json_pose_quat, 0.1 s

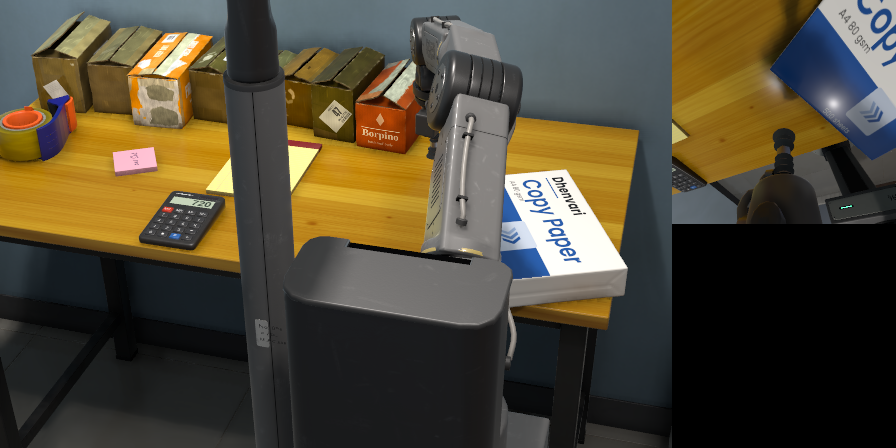R 665 150 131, -1 0 -100, -18 -98 0, 40. Base. Camera -873 -181 1001, 80 26 -54, 29 -96 -3
{"arm": {"position": [0.665, 0.150, 0.131], "rotation": [0.002, 0.996, -0.091, -0.003], "gripper": 0.040}, "base": [0.000, 0.000, 0.000]}

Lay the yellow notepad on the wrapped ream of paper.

{"arm": {"position": [0.691, 0.175, 0.105], "rotation": [-0.002, 0.995, -0.104, -0.002]}}
